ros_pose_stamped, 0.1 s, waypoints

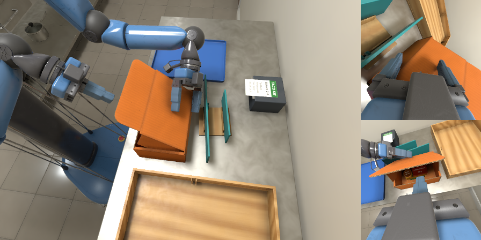R 362 -31 1084, 78 -3 -62, -5 -100 -1, 0. L 568 30 968, 0 -84 -54, -57 -44 69, 94. Base. Camera 617 -295 1511, -10 46 -88, 99 14 -4
right_pose: {position: {x: 0.3625, y: -0.0306, z: 1.0839}, orientation: {x: 0.901, y: -0.025, z: 0.434, w: 0.007}}
right_gripper: {position: 0.0000}
left_pose: {position: {x: 0.5676, y: 0.0300, z: 0.9685}, orientation: {x: 0.837, y: -0.263, z: 0.145, w: 0.457}}
left_gripper: {position: 0.0939}
base: {forward: 0.0000, left: 0.0000, turn_left: 0.000}

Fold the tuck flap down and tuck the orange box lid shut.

right_pose: {position: {x: 0.3825, y: 0.0096, z: 1.1217}, orientation: {x: 0.927, y: 0.018, z: 0.371, w: -0.053}}
right_gripper: {position: 0.0004}
left_pose: {position: {x: 0.5671, y: 0.0301, z: 0.9688}, orientation: {x: 0.839, y: -0.260, z: 0.146, w: 0.456}}
left_gripper: {position: 0.0938}
base: {forward: -0.0004, left: 0.0005, turn_left: 0.000}
